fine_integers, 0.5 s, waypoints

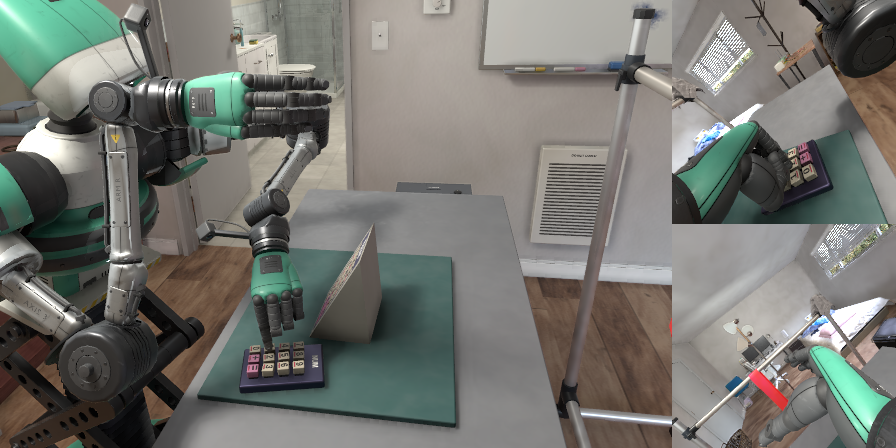R 500 7 439, 55 83 -13, 84 -53 15, 96, tips 15 -12 123, 21 106 124, 4 106 125, -13 107 122, -28 104 102. L 451 -42 61, 15 -25 -96, -54 79 -29, 0, tips 21 -44 80, 17 -48 125, 6 -43 74, -10 -40 66, -22 -39 59. Camera 837 -591 575, -39 81 -43, 91 42 -4
49995,703,43898,-17061,-10972,-16279,9600,1495,-1204,12306,2111,10566,12423,396,10634,12532,-1254,10671,12162,-2812,10438,10221,45063,-4215,6050,-8961,29005,-4335,0,2129,-4408,8035,1722,-4808,12459,590,-4332,7416,-1011,-3986,6648,-2203,-3890,5942

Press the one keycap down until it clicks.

49786,816,43983,-17054,-10988,-16290,9600,1492,-1201,12307,2113,10562,12425,393,10631,12533,-1256,10666,12164,-2813,10435,10223,44180,-2580,4457,-8969,28993,-4328,0,2113,-4457,8062,1737,-4598,12395,580,-4343,7413,-1018,-3956,6668,-2175,-3870,6015
